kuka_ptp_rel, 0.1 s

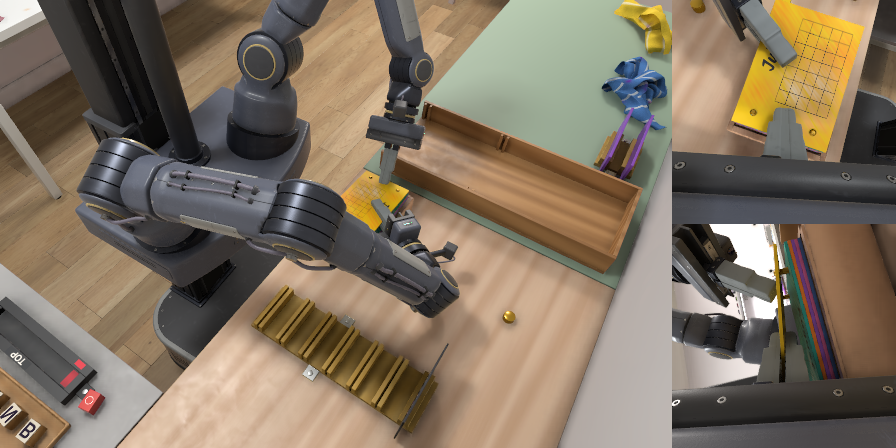R joints -11 80 1 66 42 98 138, 380 96 89, -80 59 -9, -1 -16 -99, 3. L joints 13 23 -9 128 44 37 42, 358 169 95, 14 -63 -77, -98 -22 0, 0. Torso joints 494. Base. Camera 626 -473 849, -31 51 -80, 85 52 0

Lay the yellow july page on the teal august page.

R: PTP_REL {A1 -0.15, A2 -0.07, A3 -0.13, A4 0.06, A5 -0.03, A6 -0.18, A7 0.28}
R: GRIP(0.4)
L: PTP_REL {A1 0.17, A2 0.30, A3 0.10, A4 -0.03, A5 0.25, A6 -0.18, A7 -0.37}
L: GRIP(0.4)
